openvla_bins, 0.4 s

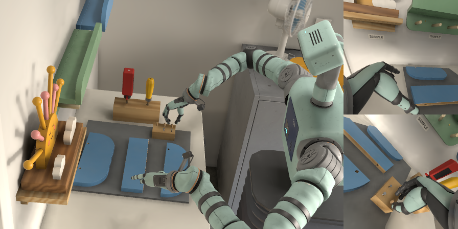R 4 26 1891, -11 81 57, -99 -13 -1, 16, tips 13 25 105, 20 54 105, 5 53 105. L -72 197 1507, -24 8 97, 97 -5 25, 61, tips 13 11 103, 13 -89 104, 5 -36 62. Base. Camera 1174, 11 -81 -57

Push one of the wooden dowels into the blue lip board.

127 136 134 128 128 128 51 128 128 128 128 128 128 128 128 128 128 128 128 128 128 128 193 128 128 128 128 128 128 128 128 128 128 128 128
